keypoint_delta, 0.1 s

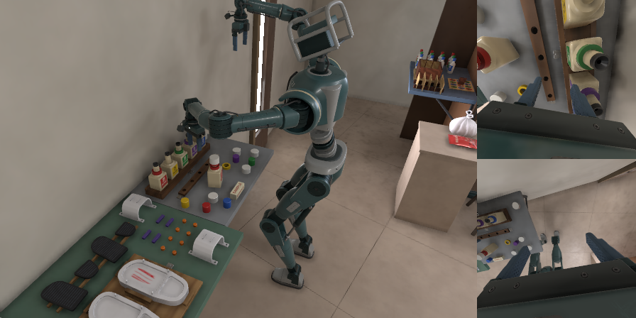R 13 522 1763, 0 100 0, 42 0 91, 110. L -197 851 1299, -1 100 0, -69 -1 72, 57. Base. Camera 985, 1 58 81, 100 -1 0

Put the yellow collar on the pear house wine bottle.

R500500500 L555531500501500500501500500 B500500500
